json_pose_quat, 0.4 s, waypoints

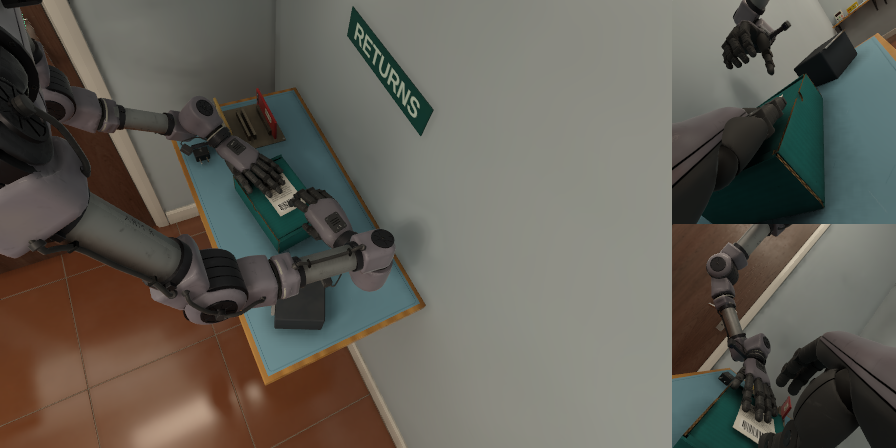R 419 -130 137, -11 68 -72, -15 71 69, 50, tips 15 15 124, 23 79 125, 5 79 125, -14 79 122, -35 80 110. L 368 66 17, 18 -32 -93, -44 82 -37, 28, tips 56 -104 74, 30 -142 99, 5 -152 103, -20 -143 99, -44 -122 85. Base. Camera 173 -527 912, 34 38 -86, 87 -47 14
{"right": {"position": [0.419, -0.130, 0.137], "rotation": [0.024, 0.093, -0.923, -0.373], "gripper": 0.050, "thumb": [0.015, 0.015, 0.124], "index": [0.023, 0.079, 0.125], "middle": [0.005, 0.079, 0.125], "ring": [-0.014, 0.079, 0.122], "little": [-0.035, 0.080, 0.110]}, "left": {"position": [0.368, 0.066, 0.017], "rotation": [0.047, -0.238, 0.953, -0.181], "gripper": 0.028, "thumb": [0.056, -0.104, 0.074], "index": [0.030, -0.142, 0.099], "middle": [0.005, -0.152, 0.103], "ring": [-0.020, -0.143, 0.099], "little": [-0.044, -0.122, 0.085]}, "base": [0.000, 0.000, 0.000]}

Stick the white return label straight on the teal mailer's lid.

{"right": {"position": [0.402, -0.194, 0.178], "rotation": [0.026, 0.093, -0.922, -0.374], "gripper": 0.070, "thumb": [0.015, 0.004, 0.124], "index": [0.024, 0.089, 0.125], "middle": [0.005, 0.089, 0.125], "ring": [-0.015, 0.090, 0.122], "little": [-0.036, 0.087, 0.110]}, "left": {"position": [0.370, 0.031, 0.011], "rotation": [0.039, -0.236, 0.958, -0.161], "gripper": 0.024, "thumb": [0.056, -0.104, 0.075], "index": [0.030, -0.144, 0.095], "middle": [0.005, -0.146, 0.109], "ring": [-0.020, -0.143, 0.100]}}
